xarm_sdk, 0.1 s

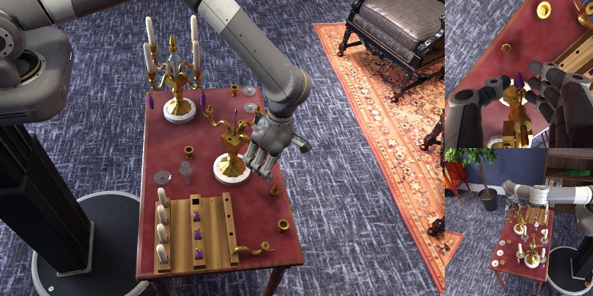R 659 -170 151, -6 -5 -100, -80 -60 8, 30, tips 0 -26 175, 30 23 178, 0 27 178, -30 23 178. Base. Camera 421 -699 917, 12 62 -78, 98 -17 2
arm.set_servo_cartesian([658.8, -170.0, 151.4, 175.5, -0.4, -53.3])
arm.set_gripper_position(166)
arm.move_thumb(0.0, -26.4, 175.3)
arm.move_index(30.3, 23.2, 177.6)
arm.move_middle(0.0, 26.6, 178.2)
arm.move_ring(-30.3, 22.5, 177.6)
base.move(0.0, 0.0, 0.0)

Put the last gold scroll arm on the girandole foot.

arm.set_gripper_position(186)
arm.move_thumb(0.0, -29.0, 175.2)
arm.move_index(30.3, 26.7, 177.9)
arm.move_middle(0.0, 27.2, 178.1)
arm.move_ring(-30.3, 26.2, 177.8)
base.move(0.2, 0.0, 0.0)
